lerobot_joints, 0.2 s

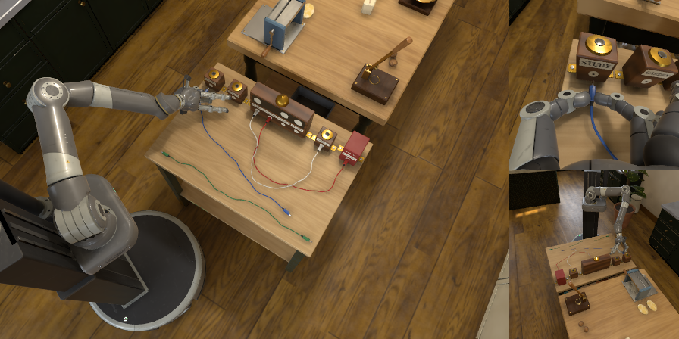R joints -77 73 -53 107 154 33 -34, 686 341 38, 76 21 -62, 37 -92 15, 5, tips 0 -18 158, 30 126 155, 0 10 161, -30 125 157. Torso joints 737. Camera 310 -525 1466, 22 29 -93, 80 -59 0
{"j1.pos": -77.2, "j2.pos": 73.1, "j3.pos": -53.3, "j4.pos": 107.3, "j5.pos": 154.4, "j6.pos": 33.0, "j7.pos": -33.8, "grip.pos": 3, "thumb_x.pos": 0.0, "thumb_y.pos": -18.2, "thumb_z.pos": 158.4, "index_x.pos": 30.3, "index_y.pos": 125.6, "index_z.pos": 155.5, "middle_x.pos": 0.0, "middle_y.pos": 9.8, "middle_z.pos": 160.9, "ring_x.pos": -30.3, "ring_y.pos": 124.6, "ring_z.pos": 157.1, "t1.pos": 737.4}

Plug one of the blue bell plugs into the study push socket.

{"j1.pos": -77.7, "j2.pos": 73.6, "j3.pos": -53.8, "j4.pos": 106.8, "j5.pos": 154.1, "j6.pos": 32.0, "j7.pos": -32.2, "grip.pos": 0, "thumb_x.pos": 0.0, "thumb_y.pos": -0.2, "thumb_z.pos": 146.8, "index_x.pos": 30.3, "index_y.pos": 125.8, "index_z.pos": 155.3, "middle_x.pos": 0.0, "middle_y.pos": -18.7, "middle_z.pos": 139.3, "ring_x.pos": -30.3, "ring_y.pos": 126.7, "ring_z.pos": 155.0, "t1.pos": 736.7}
